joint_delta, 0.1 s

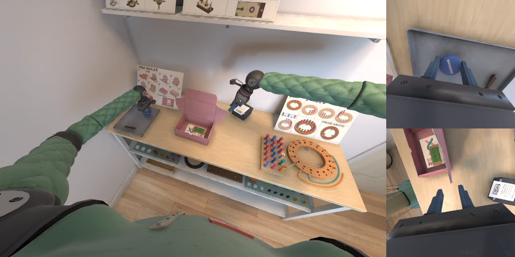R joints 85 46 -98 104 90 -60 -19, 780 -133 252, 7 33 -94, 97 -25 -2, 37. L joints 42 45 -47 75 58 -85 -85, 853 478 43, 0 0 -100, -97 24 0, 48. Torso joints 847. Head 8 50. Camera 143 12 800, 62 9 -78, 14 -99 0

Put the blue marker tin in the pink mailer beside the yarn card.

R500501500501500500500500 L500506503568502461552488
